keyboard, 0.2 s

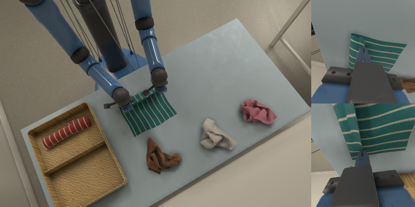R -214 1243 392, -5 100 8, 48 10 -87, 2. L -38 1242 489, -5 99 9, 48 10 -87, 2. Base. Camera 1318, -4 95 31, 100 4 0

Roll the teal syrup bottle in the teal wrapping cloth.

R> d4 f6 s9 i2 j1 z3 L> d4 f6 s8 i2 j1 z2
